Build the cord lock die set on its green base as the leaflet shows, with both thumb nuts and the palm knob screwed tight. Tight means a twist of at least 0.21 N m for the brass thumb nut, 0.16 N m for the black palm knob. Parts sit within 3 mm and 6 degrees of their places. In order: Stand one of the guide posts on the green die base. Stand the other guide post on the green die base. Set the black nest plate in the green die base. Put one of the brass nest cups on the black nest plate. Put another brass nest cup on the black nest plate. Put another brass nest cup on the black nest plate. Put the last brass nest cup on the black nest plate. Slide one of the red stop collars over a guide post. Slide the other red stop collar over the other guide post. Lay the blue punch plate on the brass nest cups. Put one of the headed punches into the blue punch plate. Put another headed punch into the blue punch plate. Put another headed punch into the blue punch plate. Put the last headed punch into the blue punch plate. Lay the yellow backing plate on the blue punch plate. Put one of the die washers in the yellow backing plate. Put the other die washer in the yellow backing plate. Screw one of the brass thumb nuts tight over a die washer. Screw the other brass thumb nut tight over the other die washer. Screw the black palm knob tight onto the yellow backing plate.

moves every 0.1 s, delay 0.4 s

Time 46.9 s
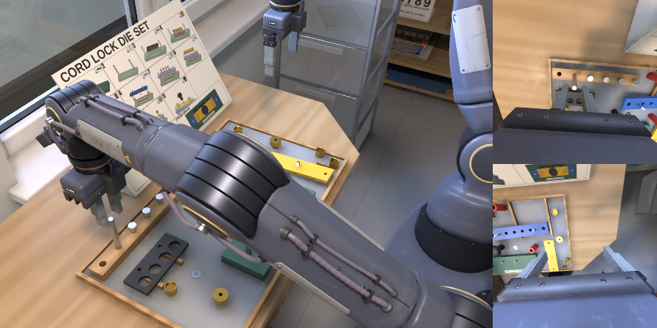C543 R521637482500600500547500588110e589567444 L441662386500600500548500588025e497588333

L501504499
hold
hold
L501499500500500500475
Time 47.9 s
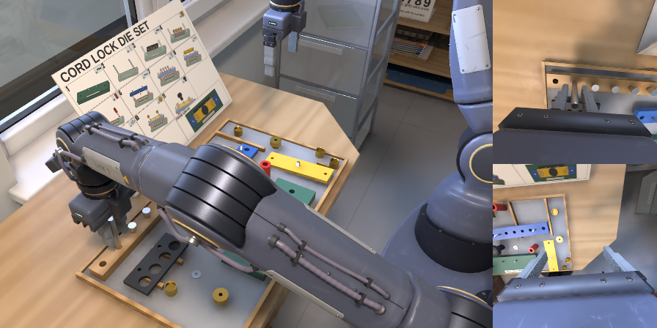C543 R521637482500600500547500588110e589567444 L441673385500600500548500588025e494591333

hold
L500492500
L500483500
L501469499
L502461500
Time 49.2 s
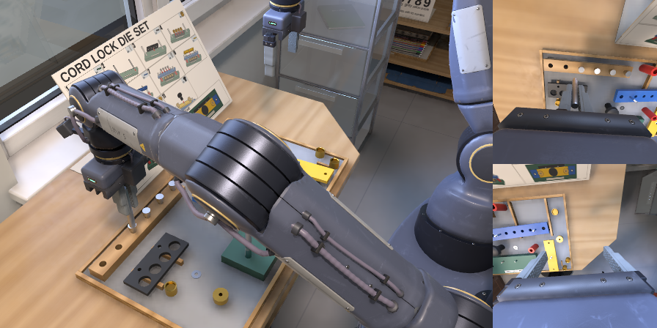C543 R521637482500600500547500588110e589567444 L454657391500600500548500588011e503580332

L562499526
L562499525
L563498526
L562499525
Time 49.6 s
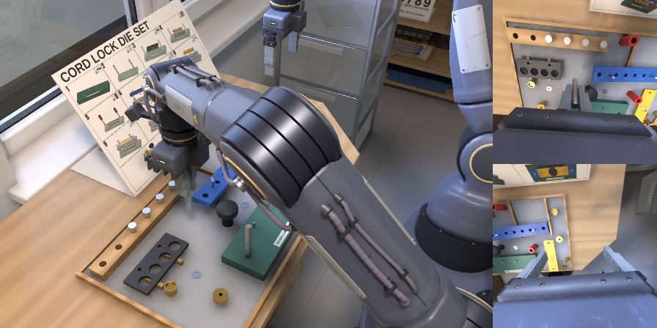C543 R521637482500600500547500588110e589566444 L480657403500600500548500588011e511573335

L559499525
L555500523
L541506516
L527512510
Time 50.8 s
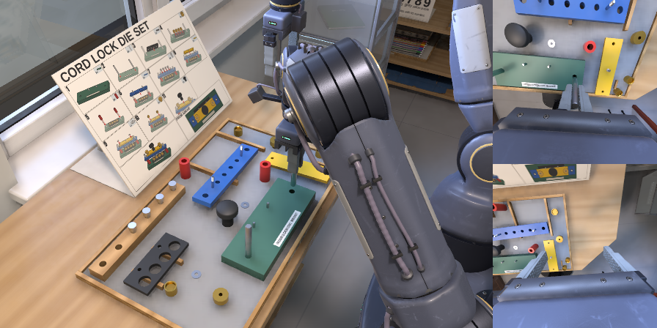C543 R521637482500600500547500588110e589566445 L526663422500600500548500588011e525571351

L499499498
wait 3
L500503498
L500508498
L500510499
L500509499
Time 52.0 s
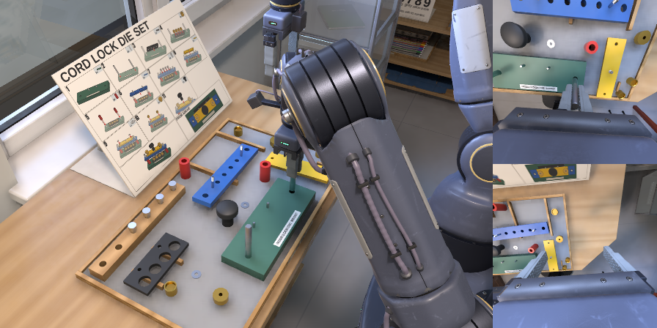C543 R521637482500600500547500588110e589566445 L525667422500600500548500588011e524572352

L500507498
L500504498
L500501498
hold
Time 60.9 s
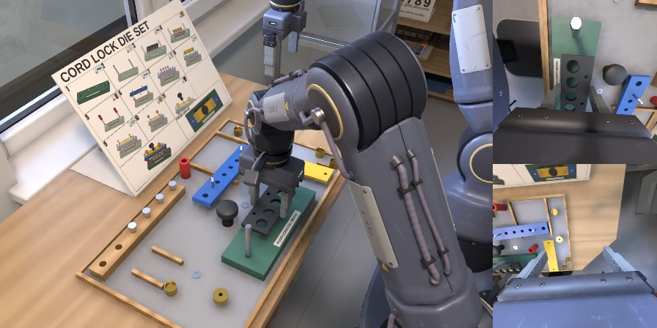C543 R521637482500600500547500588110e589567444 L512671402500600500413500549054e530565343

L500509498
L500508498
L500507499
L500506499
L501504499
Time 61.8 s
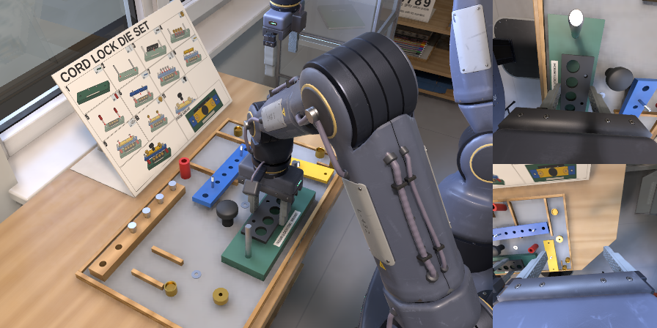C543 R521637482500600500547500588110e589567445 L512677402500600500413500549054e529566345

L500503499
L500505499
L501504498
L501502498
hold
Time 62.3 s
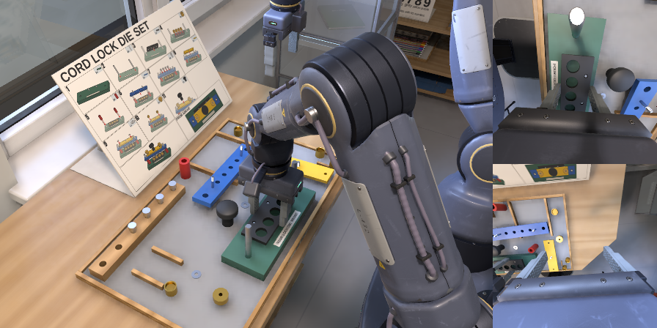C543 R521637482500600500547500588110e589567445 L512678402500600500413500549054e528567346

hold
L501500499500500500514
L501500499500500500511
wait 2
L500500499
hold
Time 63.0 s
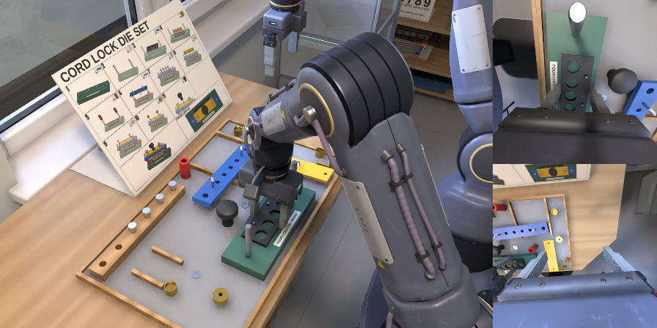C543 R521637482500600500547500588110e589567445 L512679402500600500413500549054e528567346

L500496499
L501490499
L499476498500501500471
L496459496500504500500
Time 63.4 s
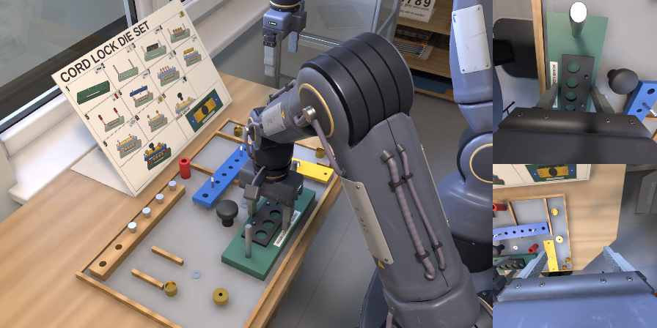C543 R521637482500600500547500588110e589567445 L512679402500600500413500549065e528567346

L486448488500512500500
L473450476500523500500
L460460465500533500500
L454479460500539500500
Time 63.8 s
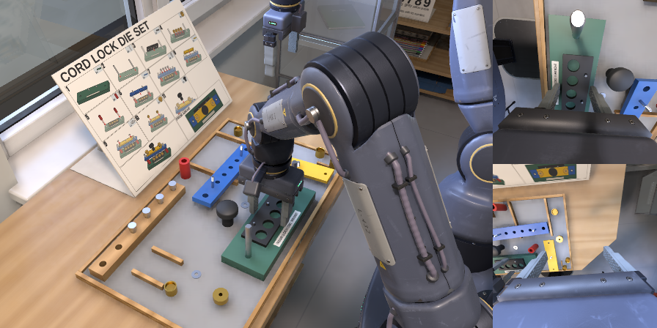C543 R521637482500600500547500588110e589567445 L512672401500600500413500550043e530564341

L452497458500541500500
L450511456499542500500
L452523458500541500500
L452535459500541500500
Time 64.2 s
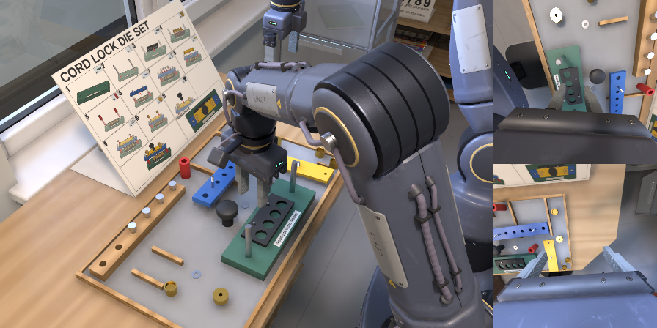C543 R521637482500600500547500588110e589567445 L499653391500600500438500578036e528561324

L460540466500535501500
L473538476500524501500
L487529487500513501500e481514499
L495518494
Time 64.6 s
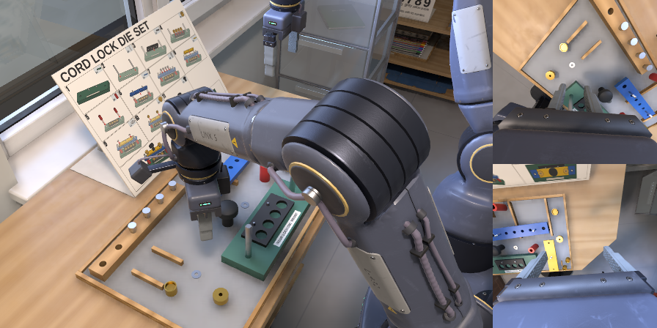C543 R521637482500600500547500588110e589567445 L478660373500600500493500600036e519566317

L500507499
L501502500500500500500
hold
hold
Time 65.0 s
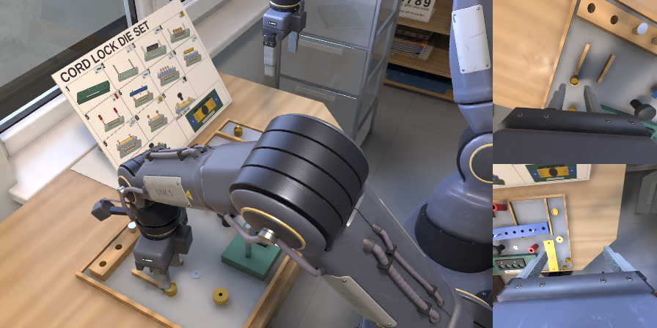C543 R521637482500600500547500588110e589567444 L468674364500600500524500597036e511571316

hold
L501502500
L501505500
L501510500
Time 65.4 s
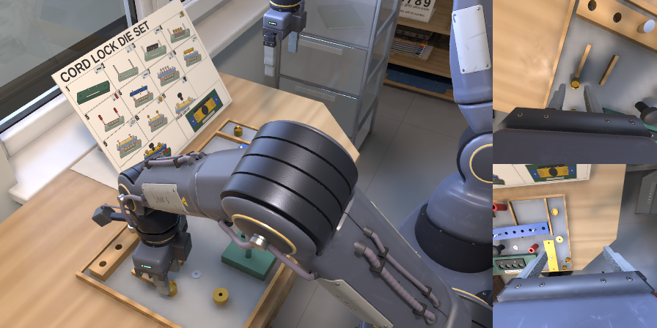C543 R521637482500600500547500588110e589567444 L468676364500600500524500597036e510571316

L500514500
L500513500
L501508500
hold
hold
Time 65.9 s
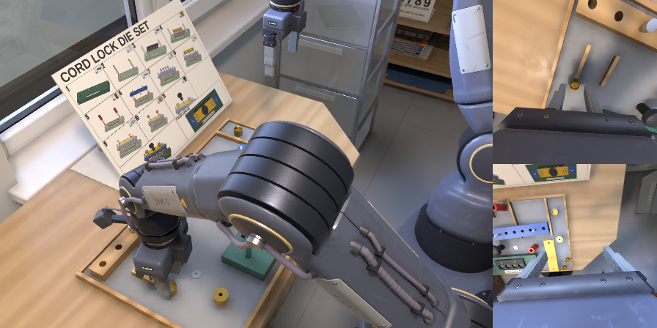C543 R521637482500600500547500588110e589567444 L468679364500600500524500597036e509573318

hold
L501499499500500500465
hold
hold
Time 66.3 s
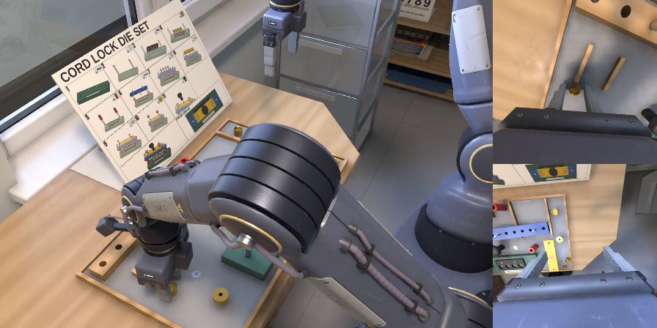C543 R521637482500600500547500588110e589567444 L468682364500600500524500597036e508574319

hold
hold
hold
hold
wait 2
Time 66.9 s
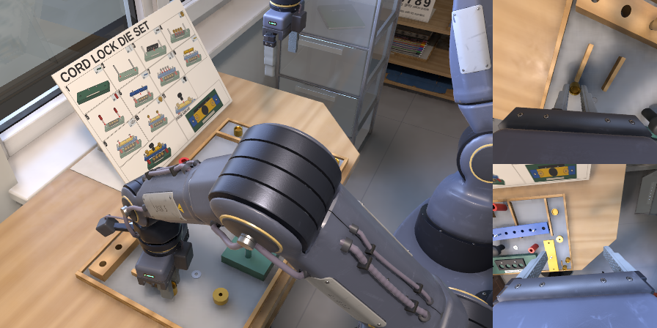C543 R521637482500600500547500588110e589567444 L468682364500600500524500597021e508574318

hold
L500495500
L501487500
L502471501
L505456503
L515446509
L528444517
L540453526
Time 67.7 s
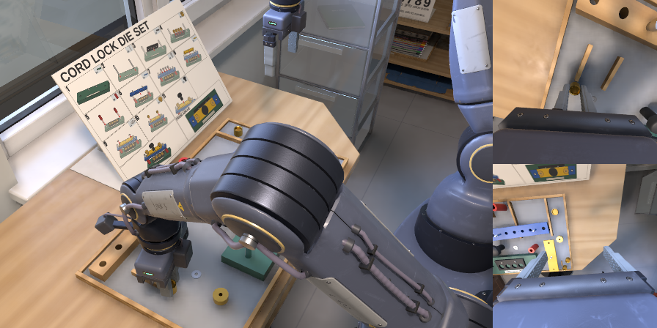C543 R521637482500600500547500588110e589567444 L468678364500600500524500597021e510571317

L547468530
L552482533
L551495532
L550506531
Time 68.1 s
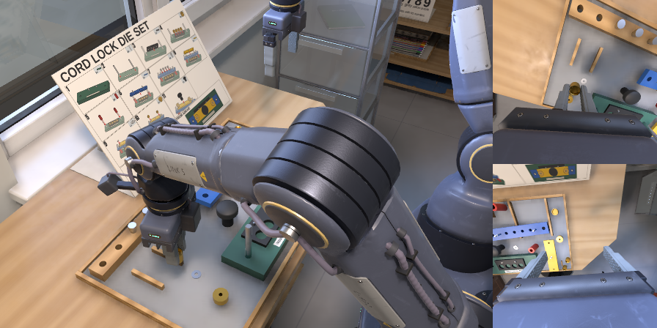C543 R521637482500600500547500588110e589567444 L476656370500600501524500597021e521564314

L544515528500500500500
L531526520
L518534511
L508535504
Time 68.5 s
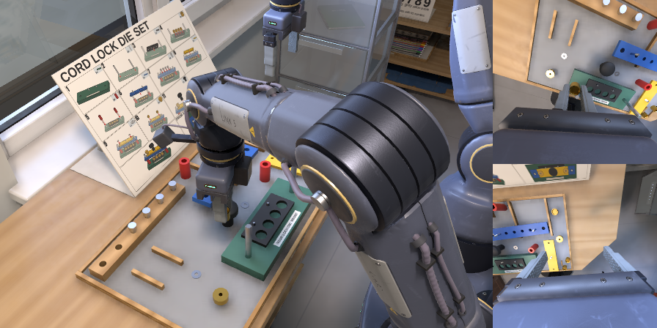C543 R521637482500600500547500588110e589567445 L497650384500600500524500597021e526562318

L502529500
L500520499
L500510499
hold
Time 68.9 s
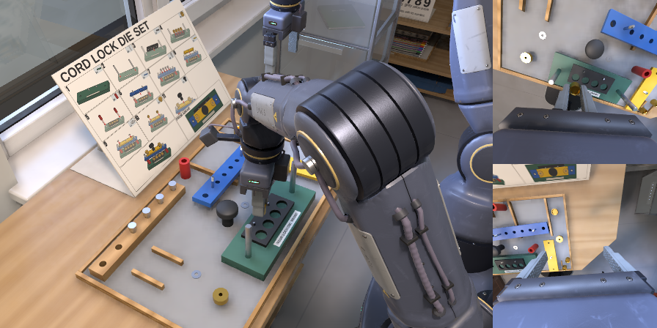C543 R521637482500600500547500588110e589567445 L508662391500600499524501597021e524564327

L501500499
hold
hold
L500504499
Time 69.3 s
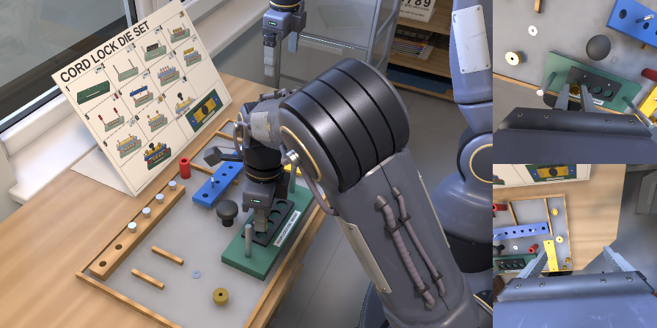C543 R521637482500600500547500588110e589567444 L508670391500600500524500597021e522565330

L499508498
L500510498
L500509499
L500508499
L500507499e494504502
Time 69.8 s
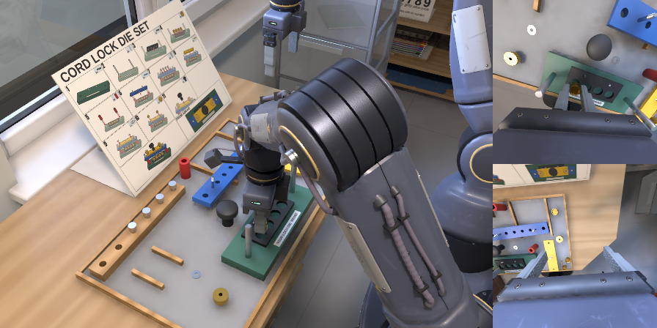C543 R521637482500600500547500588110e589567445 L508672391500600500524500597021e522565331

L501505499
L501504499
L501502499500501500500
hold
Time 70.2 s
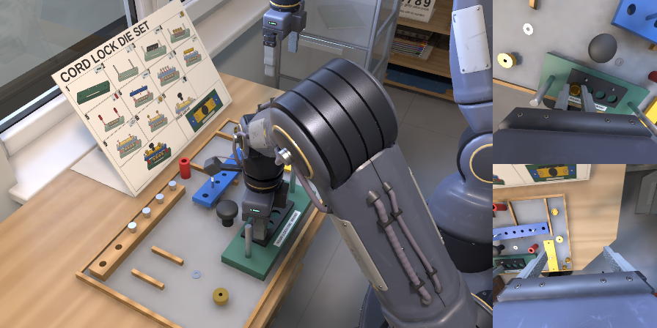C543 R521637482500600500547500588110e589567445 L508676391500600500524500597021e520567332

hold
L501501499500500500515
L501501499500500500511
hold
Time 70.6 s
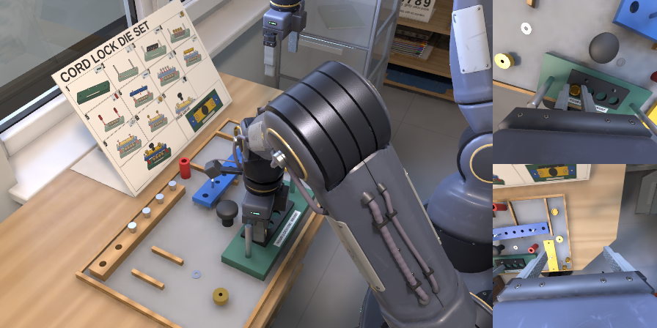C543 R521637482500600500547500588110e589567445 L508676391500600500525500597021e520567332

hold
R501499498500500500460 L500498500
R504502495500502500460 L500493500
R509506490500506500460 L500484499
R521516478500513500460 L501466499
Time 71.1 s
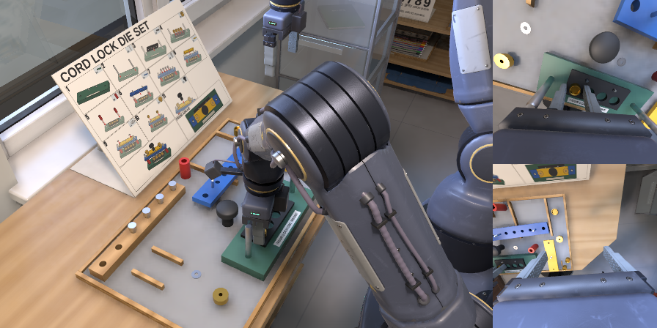C543 R521637482500600500547500588110e589567445 L508677391500600500525500597032e519567333

R532528465501520500460 L501450499
R538538457501524500464 L497446497
R539546456500525500500 L491452493
R533549463499521500500 L476470483
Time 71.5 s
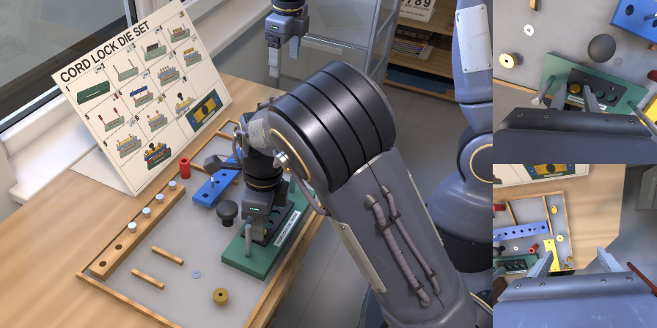C543 R525641478500600500556500583071e593564442 L508670391500600500525500597032e522565329

R526549472499516500500 L461486474
R515543483500509500500 L450496466
R506533493500504500500 L448499464
R502521498 L445500462
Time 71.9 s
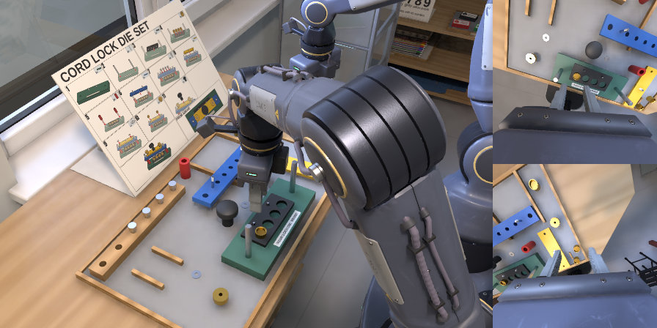C543 R540660461500600500580500560039e603560437 L503651388500600500525500597032e527562319

R501511500 L445500462
L445499462
L447499463
L449500465
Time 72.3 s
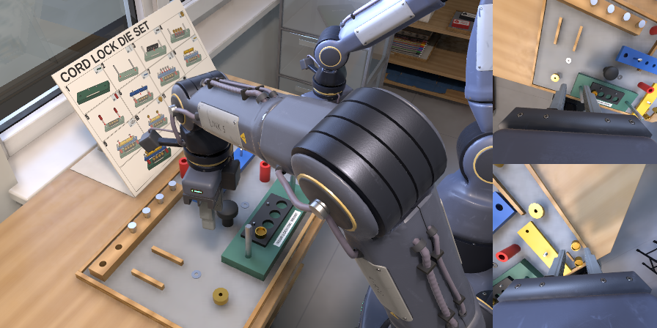C543 R544675457500600500585500552035e598562439 L481650373500600500525500597032e523563313

L454500468
L468500477
L483499488
L493499495
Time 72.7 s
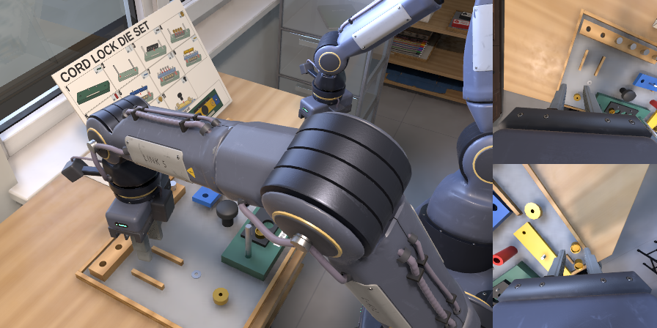C543 R544676457500600500585500552035e597562439 L458650358501600500525500597032e517567311

hold
hold
hold
hold
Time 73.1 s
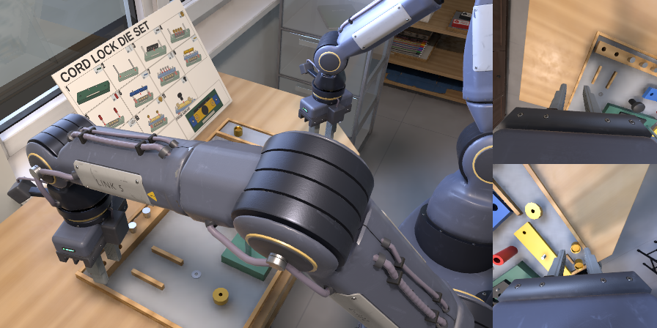C543 R544675457500600500585500552035e598562439 L448650351500600500525500597032e513570311

R501503499
R502506500
R502511500 L501499500
R502515500
R501513500
R501508500
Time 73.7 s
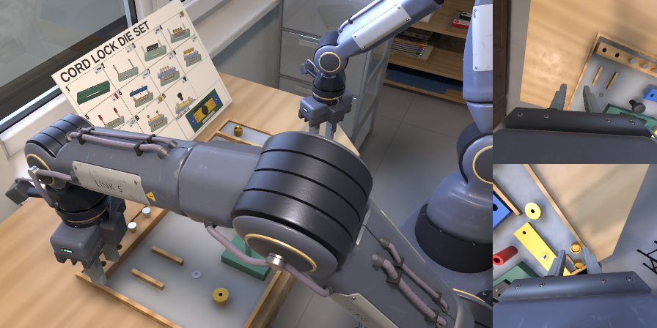C543 R544676457500600500585500553035e597562440 L448650351500600500525500597032e513570311

hold
hold
hold
R500500499500500500465
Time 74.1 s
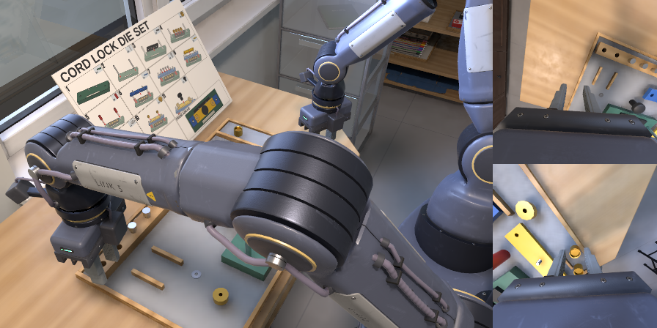C543 R544682457500600500585500552035e593564441 L448650351500600500525500597032e513570311

hold
hold
R501499500
hold
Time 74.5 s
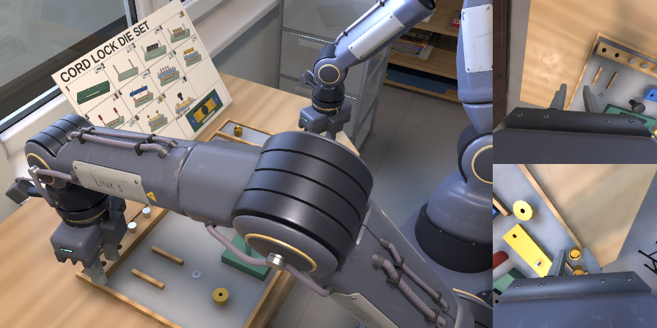C543 R544682457500600500585500552035e593564441 L448650351500600500525500597032e513570311

hold
hold
hold
hold
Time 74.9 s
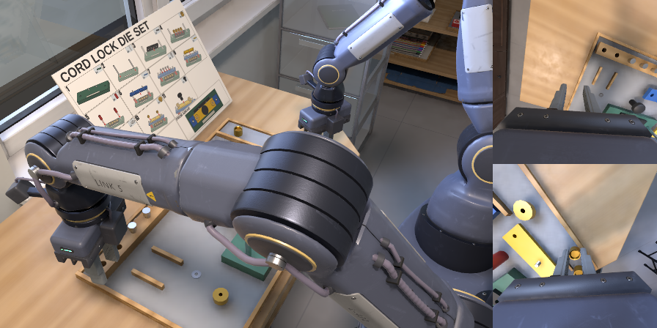C543 R544683457500600500585500552021e593564441 L448650351500600500525500597032e513570311

hold
R501493500
R500485499
R498468495500499501500
R494452489500498500500
R487443474500496500500
R479448459500493500500
R473462448500491500500
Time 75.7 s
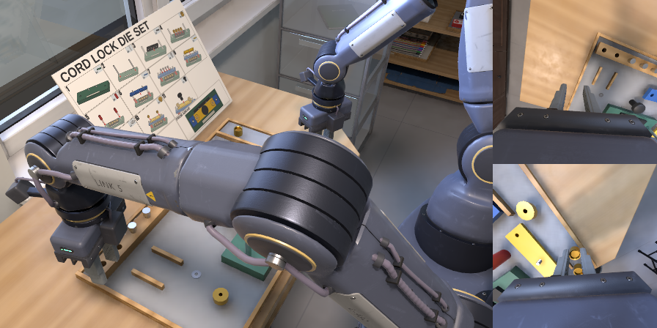C543 R544678457500600500585500553021e597562439 L448650351500600500525500597032e513570311

R471480444500491499500
R469492442500491499500
R470498443499491500500
R473502448499492501500
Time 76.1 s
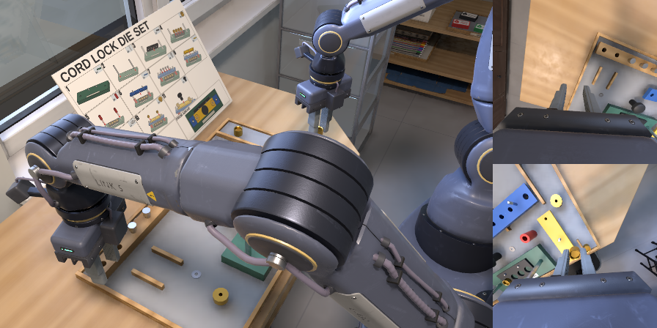C543 R537656444499600501581500559021e605559433 L448650351500600500525500597032e513570311

R478507459500493501500
R486517473
R494527488499498500500
R499533497
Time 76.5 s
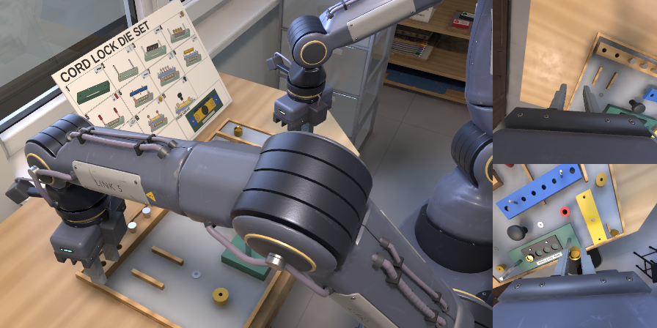C543 R524653420501600500572499569021e592559429 L448650351500600500525500597032e513570311

R501531500500500501500
R502522500
R501512500
R501504501
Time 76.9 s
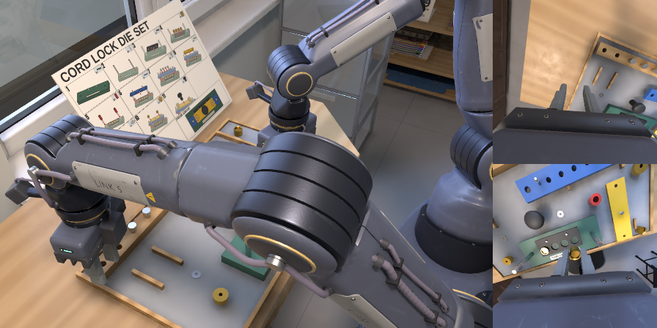C543 R519662410501600500568500573021e582562427 L448650351500600500525500597032e513570311

hold
hold
hold
hold
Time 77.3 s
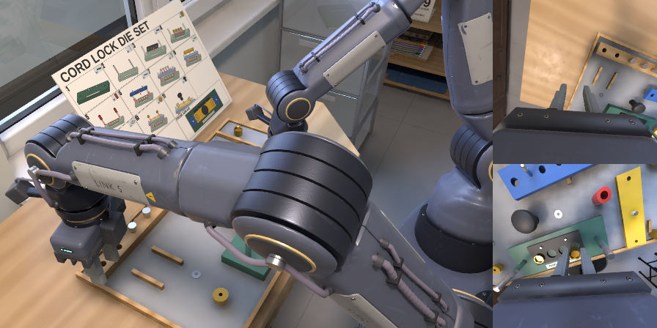C543 R519671410500600500569500573021e578563427 L448650351500600500525500597032e513570311

hold
hold
R501499501
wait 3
R501504500
R501508500
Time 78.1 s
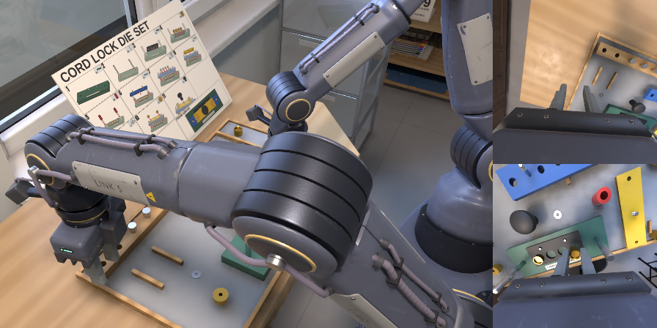C543 R519671411500600500569500573021e578563427 L448650351500600500525500597032e513570311

R501509500
R501508500
R501508500
R501507500
R501505500
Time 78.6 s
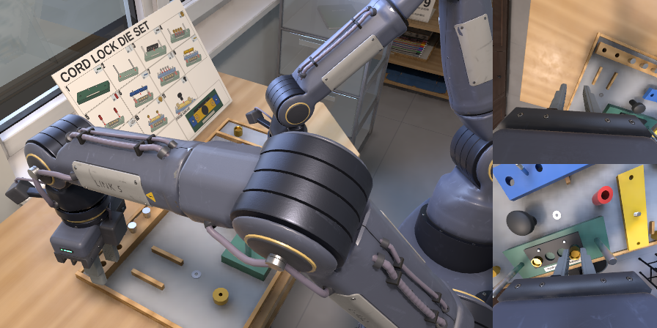C543 R519673411500600500569500573021e577564427 L448650351500600500525500597032e513570311

R501503500
R501502500
hold
hold
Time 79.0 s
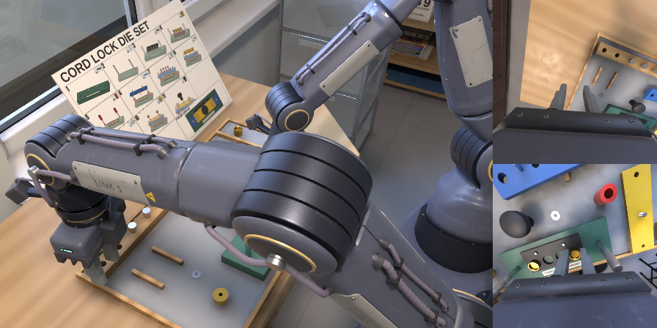C543 R519677411500600500569500573021e575565427 L448650351500600500525500597032e513570311

R501500500500500500515
R501500500500500500511
hold
hold
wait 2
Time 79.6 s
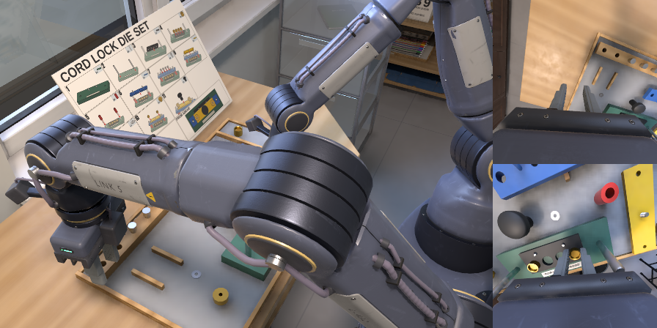C543 R519677411500600500569500573021e574565427 L448650351500600500525500597032e513570311

R501497500
R501492500
R501479500
R501463500
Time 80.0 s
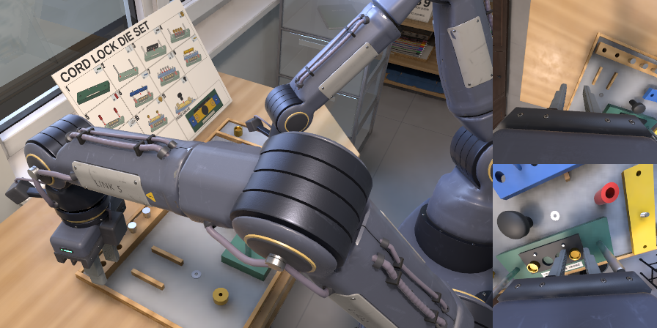C543 R519677411500600500569500573032e574565427 L448650351500600500525500597032e513570311

R501454500500499500503
R502452501500498500500
R508463508500492500500
R517478518500482500500
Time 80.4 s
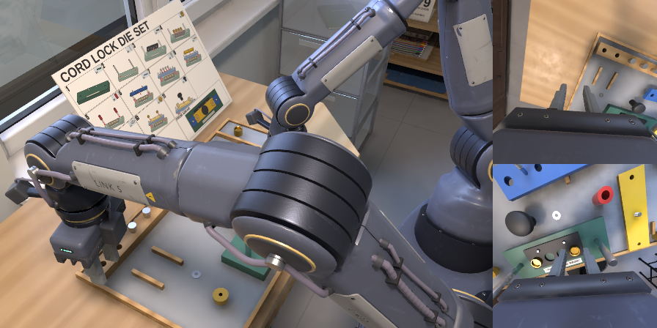C543 R519669411500600500569500573032e580562427 L448650351500600500525500597032e513570311

R527493530500471499500
R535499540500461499500
R540507545500455500500
R542516546500453500500
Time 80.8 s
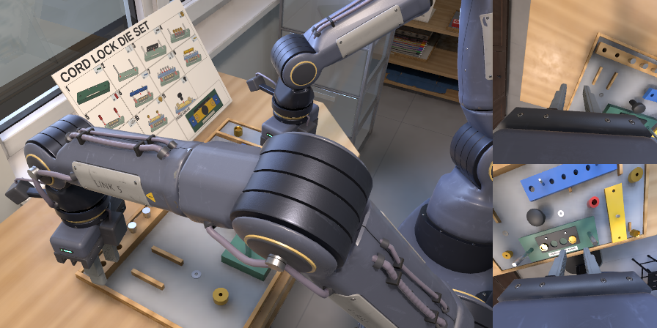C543 R522653414499600500559500581035e591559429 L448650351500600500525500597032e513570311

R541526545501453500500
R539536543501455500500
R531538534500465499500
R521535523500476499500
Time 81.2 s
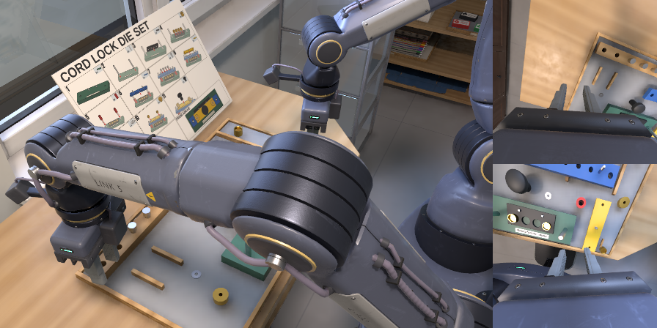C543 R538656432499600500501500600035e606559434 L448650351500600500525500597032e513570311

R511525512501487500500
R505515504
R502506500
R501502499500500500500
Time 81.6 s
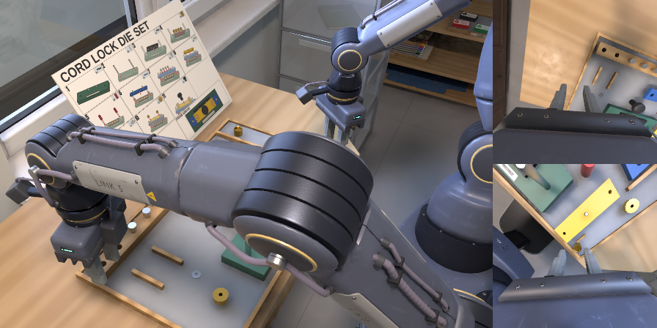C543 R550671447500600499451501587035e608560438 L448650351500600500525500597032e512570311

hold
hold
hold
R500501499
